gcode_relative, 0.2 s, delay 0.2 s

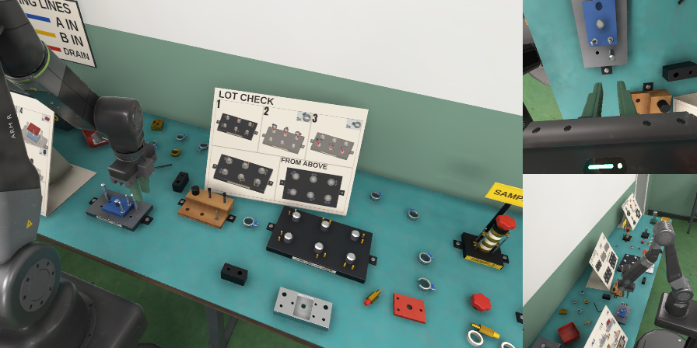R 402 41 105, 0 1 -100, 100 1 0, 21. Base. Camera -40 -415 716, 70 23 -68, 36 -93 5

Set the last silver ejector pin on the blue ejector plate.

G91 G1 X18.3 Y-50.3 Z-0.5
